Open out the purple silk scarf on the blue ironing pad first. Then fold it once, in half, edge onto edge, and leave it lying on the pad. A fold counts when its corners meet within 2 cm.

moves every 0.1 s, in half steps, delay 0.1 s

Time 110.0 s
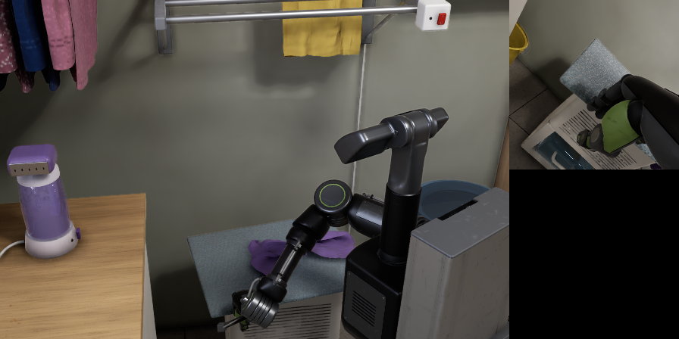C530 R493783551496598520477479595031t516526613i525573614m507574615r488547564l474544558e550703563

R499502536500504500500
R499502536500504500500
R499502536500504500500
R499502536498504501500
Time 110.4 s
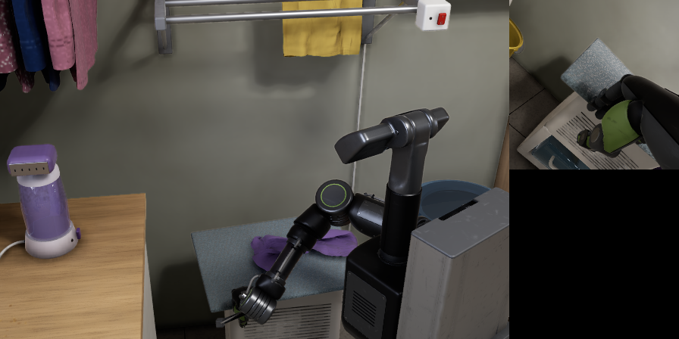C530 R492784557496598521480479596030t516526613i525573614m507573614r488547564l474544558e551703564

R501502537498506501500
R501502532m500501500
R501498522499504498500
R504492509
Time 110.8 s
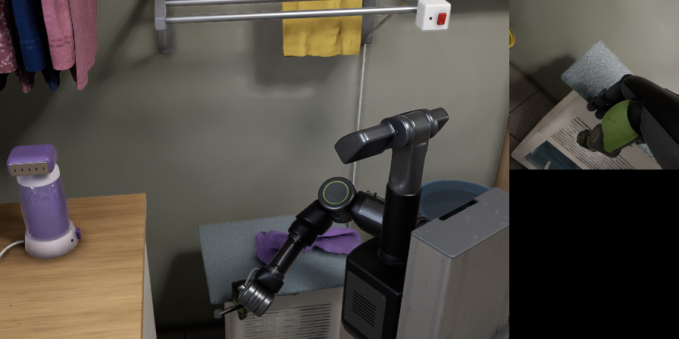C530 R492784564496598521483479596031t516526613i525573614m507573614r488547564l474544558e553702567

R507474501503500501500
R513452499505496502500
R525432506510492502500
R537424523514488502500
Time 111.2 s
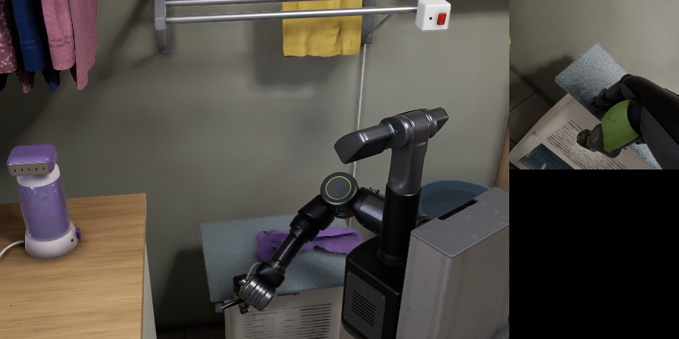C530 R493781565496597522483478596031t516526613i525573614m507574614r488547564l474544558e554699568

R553440549515486504500
R565464572512484503500
R573480584510482502500e593458541
R567482580510482502500e594466534
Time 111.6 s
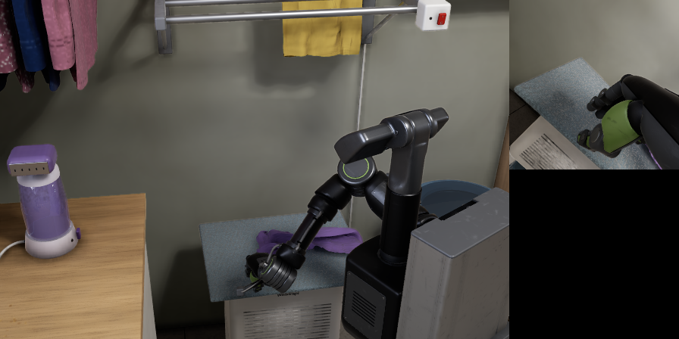C530 R503768574491595531474468591031t516526613i525573614m507574614r488547564l474544558e566687573

R556486565507486501500e579476524
R540490546507492501500e557484514
R521494523504496500500
hold
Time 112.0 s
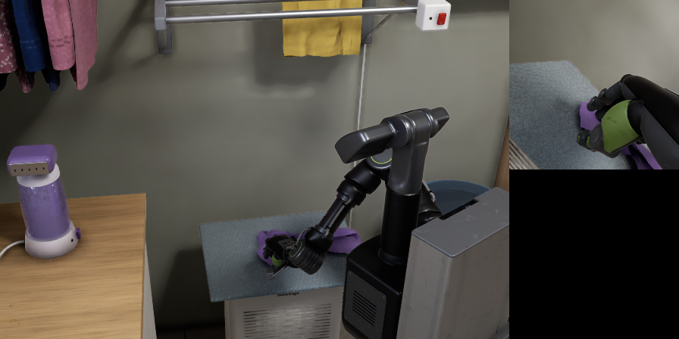C530 R514765588486593534465463586031t516526613i525573614m507574614r488547564l474544558e582681579

R500498500
hold
hold
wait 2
R512506521508500503500t500498500i500502500m500502500
